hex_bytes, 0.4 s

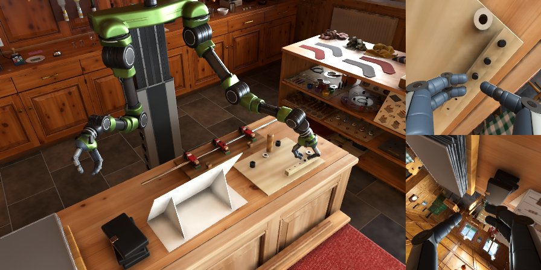R -508 821 947, 16 55 -82, 61 60 52, 41, tips 0 -30 145, 12 29 147, -12 29 147. L 452 1045 1222, 0 100 1, 90 0 -43, 20, tips 0 19 130, 12 -18 130, -12 -18 130. Base. Camera 1967, -3 58 81, 100 6 0

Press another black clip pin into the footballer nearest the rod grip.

8018007FB800800800AC080080080080080080080080080080080B81A800800800D6C800800800800800800800800800800800800
